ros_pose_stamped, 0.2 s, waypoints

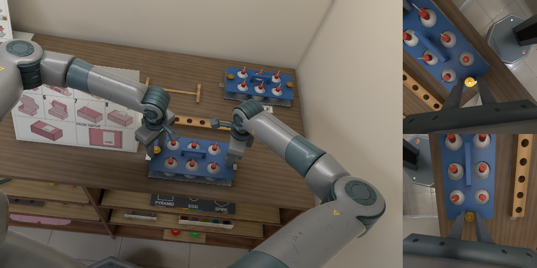R 620 -263 63, -1 0 -100, 100 7 -1, 28. L 557 -14 63, 0 0 -100, -94 34 0, 40. Base. Camera 102 -221 950, 54 8 -84, 31 -94 12
right_pose: {position: {x: 0.6200, y: -0.2631, z: 0.0628}, orientation: {x: -0.681, y: -0.732, z: 0.001, w: 0.002}}
right_gripper: {position: 0.0282}
left_pose: {position: {x: 0.5566, y: -0.0141, z: 0.0632}, orientation: {x: -0.574, y: 0.819, z: 0.000, w: 0.003}}
left_gripper: {position: 0.0402}
base: {forward: 0.0000, left: 0.0000, turn_left: 0.000}

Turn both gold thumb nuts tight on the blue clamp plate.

right_pose: {position: {x: 0.6201, y: -0.2640, z: 0.0637}, orientation: {x: -0.679, y: -0.734, z: 0.001, w: 0.002}}
right_gripper: {position: 0.0003}
left_pose: {position: {x: 0.5564, y: -0.0145, z: 0.0631}, orientation: {x: -0.577, y: 0.817, z: 0.000, w: 0.003}}
base: {forward: -0.0002, left: -0.0002, turn_left: 0.000}
